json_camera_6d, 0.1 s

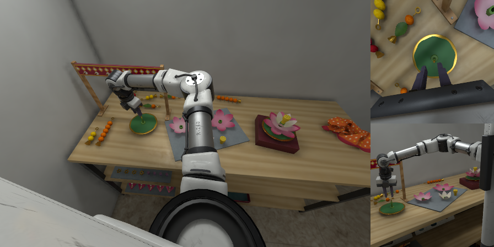R -258 -59 770, 10 52 85, 82 44 -36, 26. Base. Camera 661, 0 -64 -77
{"arm": {"position": [-0.258, -0.059, 0.770], "rotation": [0.565, -0.729, 0.386, 0.820, 0.442, -0.365], "gripper": 0.026}, "base": [0.000, 0.000, 0.000]}

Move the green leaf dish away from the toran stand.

{"arm": {"position": [-0.256, -0.057, 0.773], "rotation": [0.565, -0.729, 0.387, 0.820, 0.442, -0.364], "gripper": 0.026}, "base": [0.000, 0.000, 0.000]}
